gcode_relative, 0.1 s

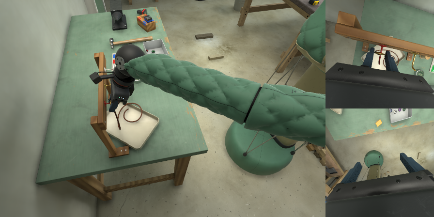R 612 -310 1323, 0 0 -100, 0 -100 0, 110. L 1052 21 1053, 47 -3 -88, -6 -100 0, 31. Camera 963 447 1568, -13 -57 -81, -97 25 -2

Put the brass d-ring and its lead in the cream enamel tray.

T2 G91 G1 X-0.7 Y-0.7 Z2.2 A0.0 B0.0 C0.0 S0.3
